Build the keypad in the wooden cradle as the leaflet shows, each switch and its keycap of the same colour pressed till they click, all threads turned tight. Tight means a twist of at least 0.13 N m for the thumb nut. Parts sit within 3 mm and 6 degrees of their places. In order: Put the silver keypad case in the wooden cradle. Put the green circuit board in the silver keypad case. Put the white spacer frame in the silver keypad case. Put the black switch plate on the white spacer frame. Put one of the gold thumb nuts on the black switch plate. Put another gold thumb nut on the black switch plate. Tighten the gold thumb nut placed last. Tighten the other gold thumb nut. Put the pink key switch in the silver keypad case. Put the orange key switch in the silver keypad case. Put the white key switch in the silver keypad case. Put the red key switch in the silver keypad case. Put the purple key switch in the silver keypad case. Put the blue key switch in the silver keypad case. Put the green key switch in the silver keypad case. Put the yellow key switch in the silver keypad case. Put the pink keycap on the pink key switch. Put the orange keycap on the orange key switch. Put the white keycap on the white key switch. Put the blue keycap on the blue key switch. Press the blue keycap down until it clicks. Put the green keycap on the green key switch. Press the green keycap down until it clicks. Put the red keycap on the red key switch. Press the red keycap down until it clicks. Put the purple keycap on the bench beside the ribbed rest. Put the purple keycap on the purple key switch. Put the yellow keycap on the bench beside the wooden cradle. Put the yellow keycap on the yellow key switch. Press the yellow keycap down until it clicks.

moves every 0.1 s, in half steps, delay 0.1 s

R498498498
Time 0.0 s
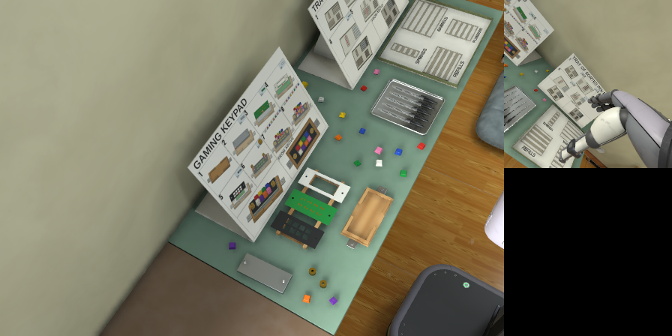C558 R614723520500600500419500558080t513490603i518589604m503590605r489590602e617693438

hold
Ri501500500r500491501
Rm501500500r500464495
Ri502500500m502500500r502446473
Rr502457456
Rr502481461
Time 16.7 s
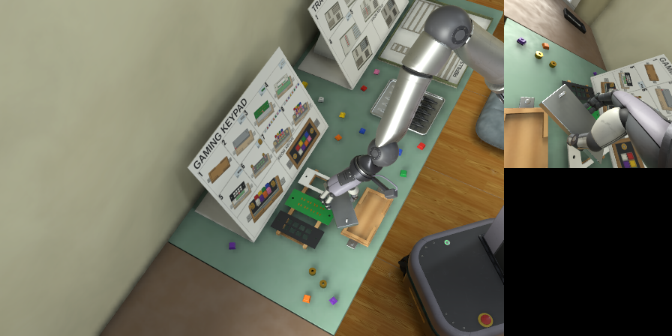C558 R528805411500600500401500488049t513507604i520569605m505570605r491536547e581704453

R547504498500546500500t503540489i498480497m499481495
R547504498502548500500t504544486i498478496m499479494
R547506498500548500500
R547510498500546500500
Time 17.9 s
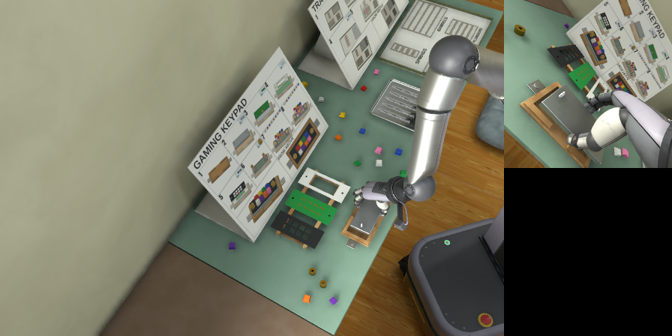C558 R546816411501600501415500552049t513508604i520569605m505570605r491536547e579709436

Rt503540488i498480496m500481495
Rt504543486i498478496m499479494
hold
Rt504541486r500500499
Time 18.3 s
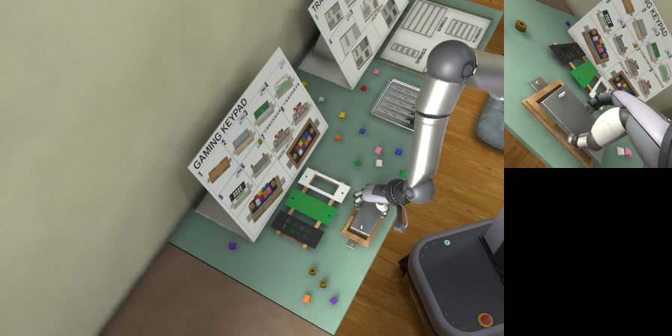C558 R545817411501600501415500552047t513509605i520569605m505569605r491536547e579709435

Rt503537489i498480496m500482495
Rt502531493i499484498m500485497
Rt502524495i499487498m500488497
Rt501519497i500489499m500490498
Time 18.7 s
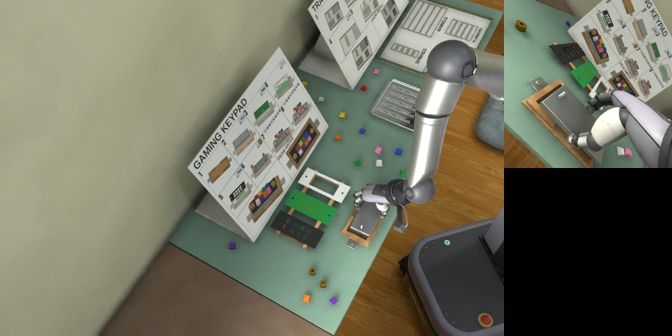C558 R545817411501600501415500552048t513509605i520569605m505570606r491536546e579709436

Rt501515498i500491499m500492498
Rt501516498
Rt502523497i499488499m500489498
Rt503533493i498484498m499485497r500500501
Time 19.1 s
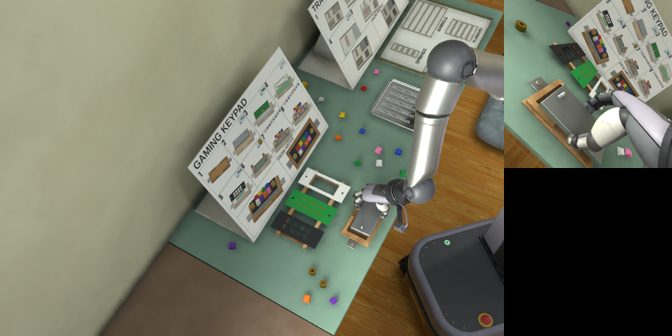C558 R545817411501600501415500552049t513508604i520569605m506569605r491536546e579709436

R498498498501502504500t504543486i498478496m499480494
R492502497506502511500t504543485m499479494
R490506496508502514500i498477495
R495510495508500512500t504541486i498478495
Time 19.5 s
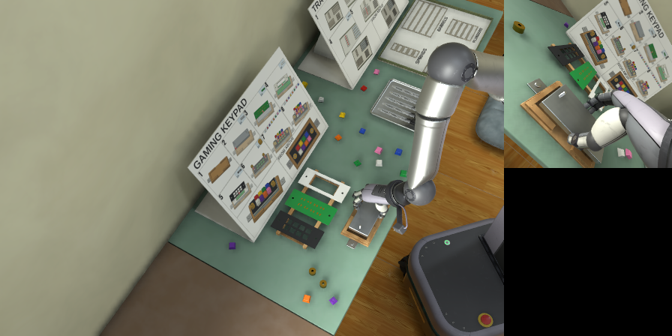C558 R544817411497600503415496553047t513509604i520569605m505569605r491536547e579710434

R501508496t503537489i498480496m500482495r500500499
R505504497t502530493i499484497m500485496
R507502497498500500500t501522496i499488499m500489498
R504502499495500493500t501517498i499491499m500492499
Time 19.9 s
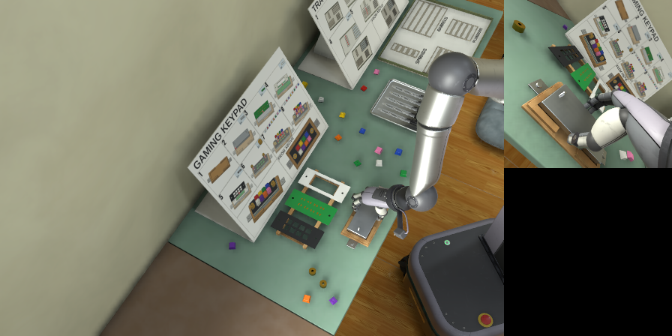C558 R544819410493600505415492553048t513508604i520569605m505569605r491536547e579712430

R502504500494500489500t501513499i500493500m500494499
R500504502494500489500t501514499m500493499
R500504502495500491500t501521497i499489499m500490498r500500501
R500502500497500495500t502533492i498483497m499484496
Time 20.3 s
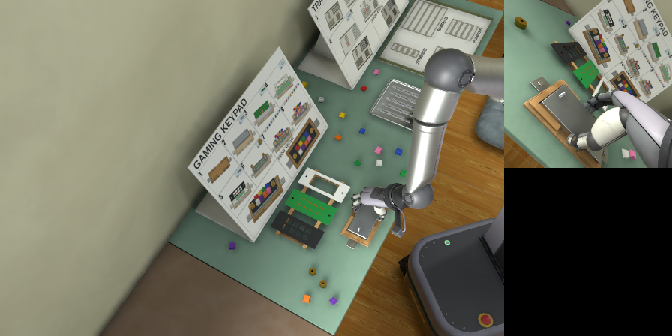C558 R544820410499600501415499553049t513508605i520570606m506570606r491536547e577712433

Rt504543486i498477495m499479494
hold
R500498500m500479494
Rt504541487i498478496m500480494
Rt503536490i498481497m499483496r500500499
Rt502529494i499485498m499486497
R502500500t501515498i500492499m500493499
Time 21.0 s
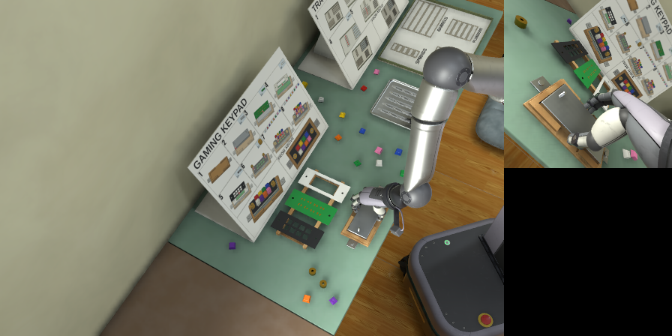C558 R544820410500600501415500553048t513508605i520569605m505569606r491536547e577712434

Rt500501500i501500500m501500500r500500501
Rt500499500i500501500m501501500r500500501
Rt500498500i500502500m500502500
R500498498t500497500i499503500m500503500
Rt500492499i500508500m500508500r500499502
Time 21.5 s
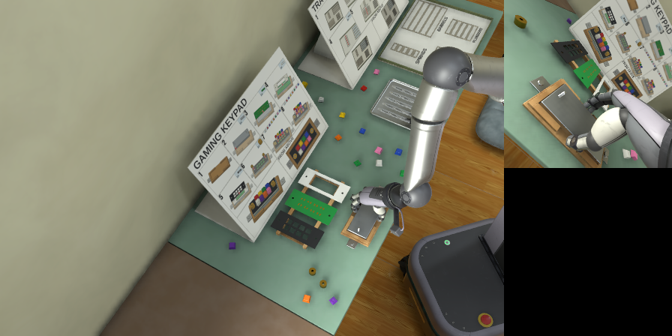C558 R544820410500600501415500553054t513505605i520572605m506572606r491536547e577712434

Ri500508500m500508500r500499504
Rt500497500i500504500m499503500r500498505
Ri500499500r500499505
Rt500502501r500499504
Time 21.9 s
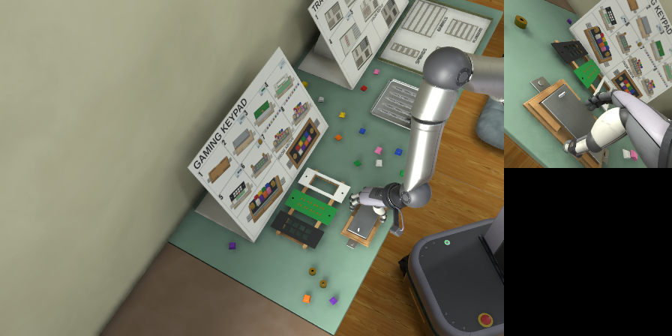C558 R544820410500600501415500553066t513499604i520578605m505578606r492534553e577712434

R502496500t500502500i500499500
R502494500
R502488498
R502482498
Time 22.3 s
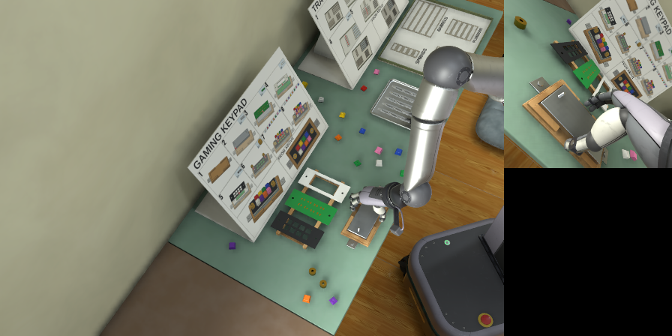C558 R544819410500600501415500553063t513501604i520577605m505577606r492533555e577712434

R502474498
R500466500500496500500
R498464502500488500500
R493464503500476500500
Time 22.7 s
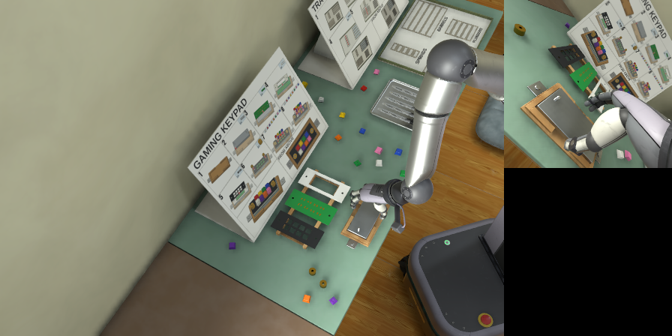C558 R544814410500600501414500551063t513501604i520577605m505577606r492533555e579708437

R485468504500464500500
R477472504500458500500
R471478505500456500500
R468484507500454500500
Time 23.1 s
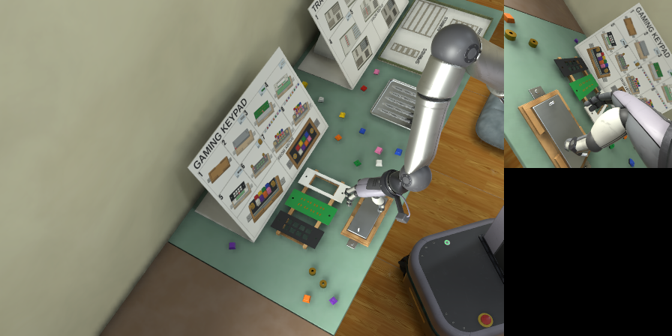C558 R541810411500600501405500533063t513501604i520577605m505577606r492533555e581705442

R464488506500454500500
R464492506500454500500
R462496506500456500500
R462498508500456500500
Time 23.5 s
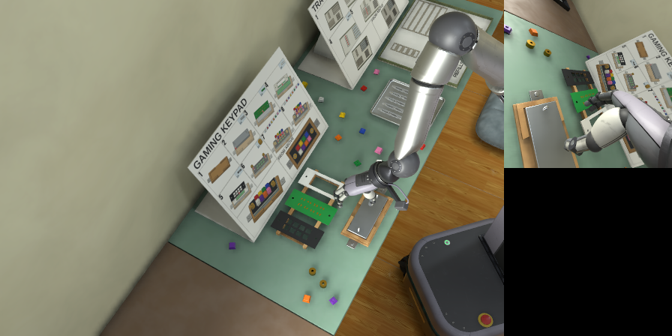C558 R534808412500600501400500502063t513501604i520577605m505577606r492533555e581704450

R464498508500454502500
R464498508500454502500
R464498508500454500500
R462498508500456500500
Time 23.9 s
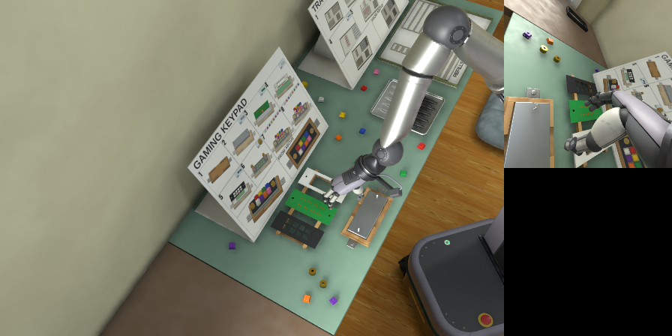C558 R527808414500600501404500474063t513501604i520577605m505577606r492533555e579706456

R462498506498456500500
R462498506498456500500
R462500508500454500500
R464500506500454500500
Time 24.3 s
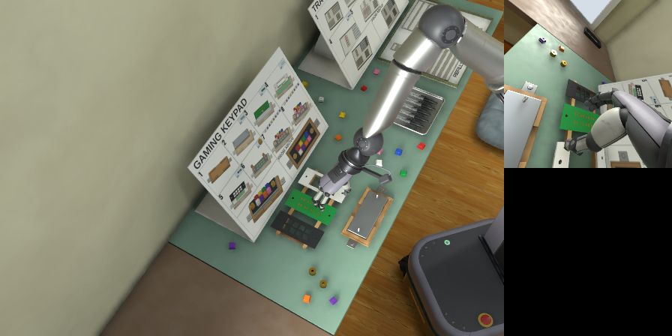C558 R520808415500600500414500448063t513501604i520577605m505577606r492533555e577708459

R464500506500454500500
R464502506500456500500
R464504506500456500500
R466508506500458500500
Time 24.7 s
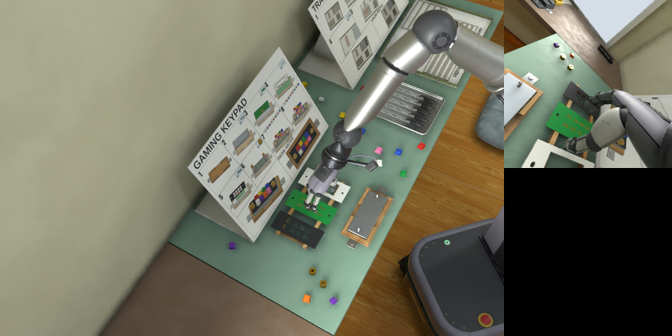C558 R513809417500600500432500427063t513501604i520577605m505577606r492533555e574712459

R471512505500464500500
R475520504500474502500e478536498
R483524503500484502500
R490526500
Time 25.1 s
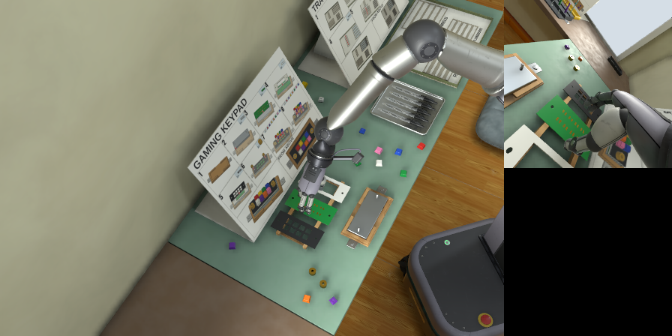C558 R508812418500600500447500415063t513501604i520577605m505577606r492533555e570718459

R496520499
hold
hold
hold
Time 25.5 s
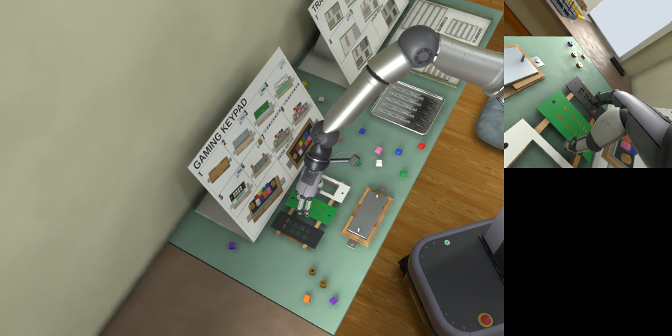C558 R508815418500600500447500415063t513501604i520577605m505577606r492533555e569721459

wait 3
R502512500
R504524501
R504530501
R502524500
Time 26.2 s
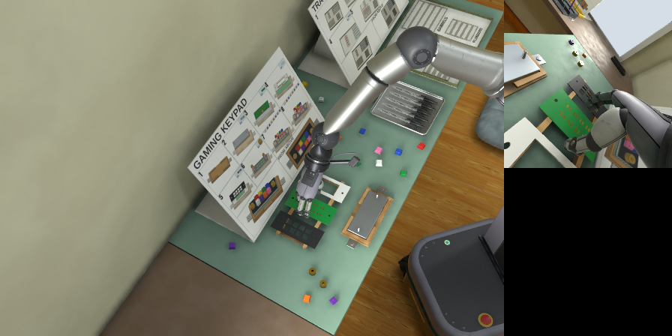C558 R508818418500600500447500415063t513501604i520577605m505577606r492533555e568723460

R502516498
R502510498
hold
hold
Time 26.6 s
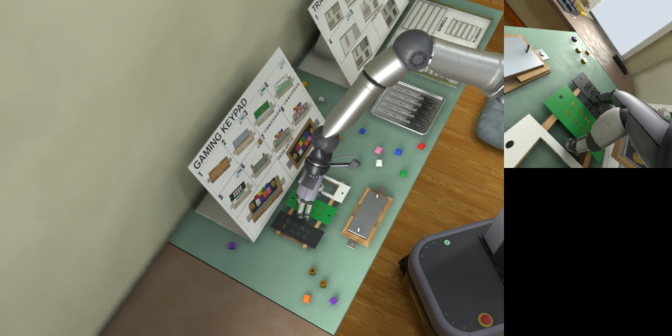C558 R508821418500600500447500415063t513501604i520577605m505577606r492533555e567725460

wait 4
Rt500510500i500492500m500492499
Rt500512500i500489500m500489499
Rt500504500i500499500m500499500
R502500498t500505500i500499500m501500500r500501498
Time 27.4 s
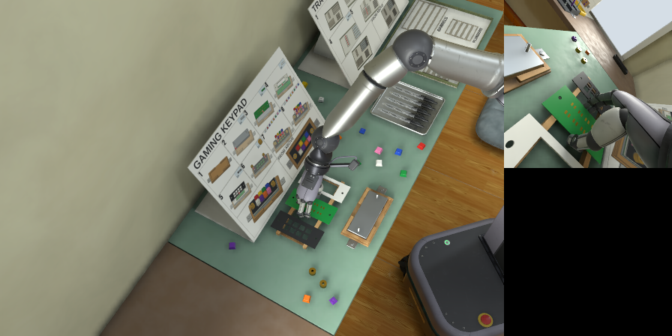C558 R508821418500600500447500415052t513507604i520572606m505572605r492534555e567725460

R502500498r500500497
Rt500506500i499497500m500497500
Ri499496500r500500498
Rm499497500r500501498
hold
Rt501506500i500497500r500501498
hold
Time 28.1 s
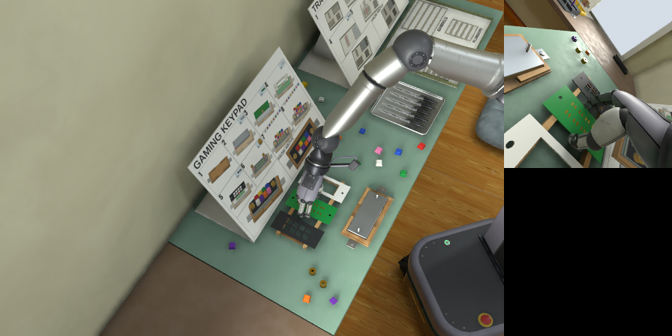C558 R508821418500600500447500415050t513509605i520572605m505572605r492535550e567725460

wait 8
R502500498
hold
hold
R500496498
R500492498
R502482498500504500500
R502474498500508500500
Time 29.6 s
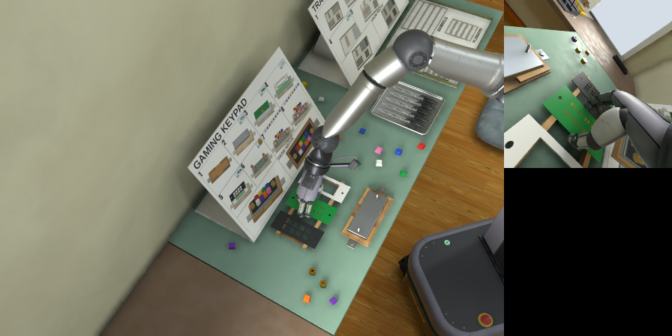C558 R508820418500600500447500415050t513509605i520571605m505572605r492535549e567725460

R504468499500520500500
R506468499500530500500t499504500i500496500m500496500
R511468498500538500500t499504500
R511474496500536500500t499500500i500499500m500499500r500499506
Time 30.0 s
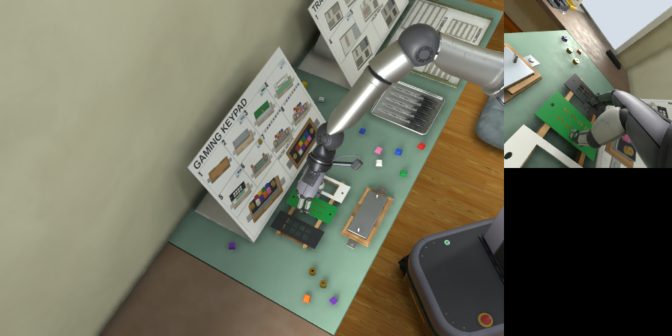C558 R508815418500600500434500425038t513516605i520566606m505567605r492535549e570719459

R509484497t500497500i500499500m501499500r500498506
Rr500499505
hold
Rt500501500i500498500m500498500
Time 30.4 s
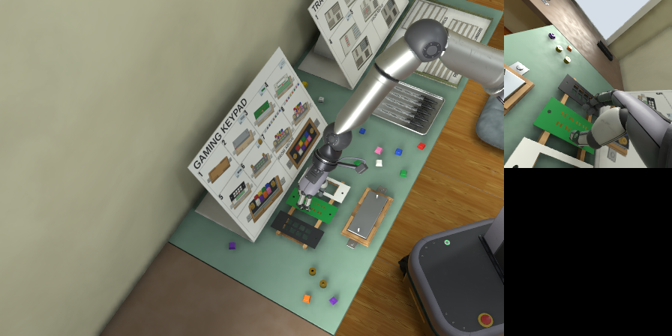C558 R509813418500600500427500431040t513514605i520566606m506566605r492533555e571716458

R502498498502496498500t500505500i500495500m500495500
R500496498502492498500m500495500
R500496500505486495500t500505499i500498499m500498499r500500499
R500496502507480493500t499500500i500499500m500499500r500500499
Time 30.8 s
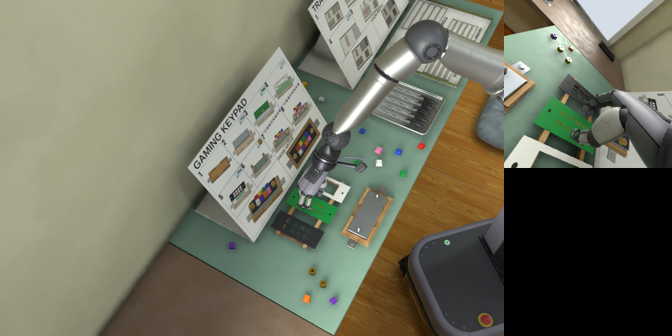C558 R509813418501600501429501429031t513517605i520561605m506562605r492534556e571716457

R500496502510476491500t500502500i500498500m500499500
R498494500512476492500t500504500i500497500m500497500r500500498
R498494500511478494500t500499500i501500500m500499500r500500499
R500496502509482493500t500499500i500501500r500500501
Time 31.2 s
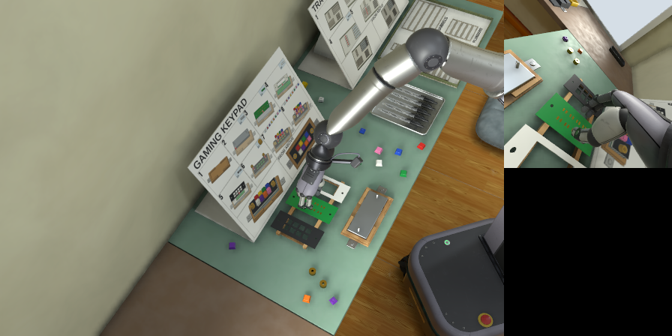C558 R509812419505600507440509421027t513520604i520559605m506560605r492534554e571716452

R502498500507486495500t500498500
R502498500505490497500t500499500
hold
hold
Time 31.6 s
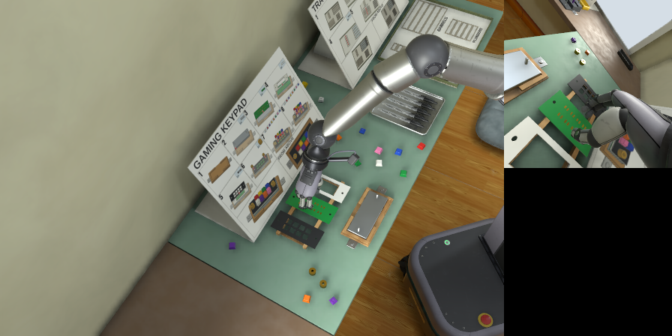C558 R509812419507599512447514416029t513518604i520560605m506560605r492534555e571717448

hold
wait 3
R500516500
R498532500
R498538500
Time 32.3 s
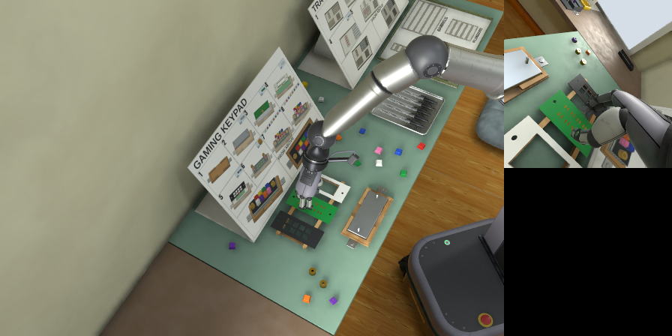C558 R509814419508599512447514416030t512518604i520560605m506560605r492534555e570719448

R498530498
R500518498
R502508498
R502502498
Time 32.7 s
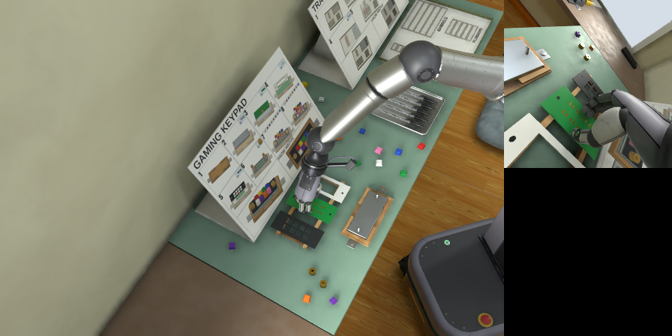C558 R508819419507599512447514416029t512518604i520560605m506560605r492534555e568722449

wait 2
R499502494
R496504489i501501500
R496504487
R496504487
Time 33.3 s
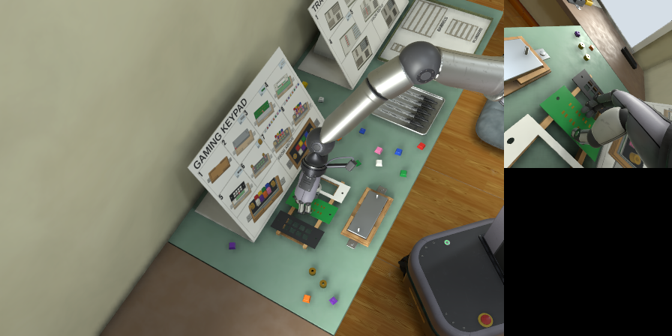C558 R508819418507599511447514416029t512518604i520559605m506560605r492534555e568723448

R499502492
R501500496i500504501m500502501
R502496498
R502492498i500505501m499502501
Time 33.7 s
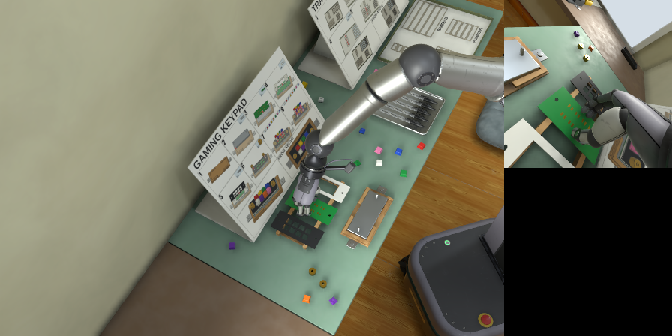C558 R507819417507599511447514416028t512518604i520558605m506559605r492534555e568723447

R500486498
R500480498i500501501
R502482498i500498500
Rm501499500
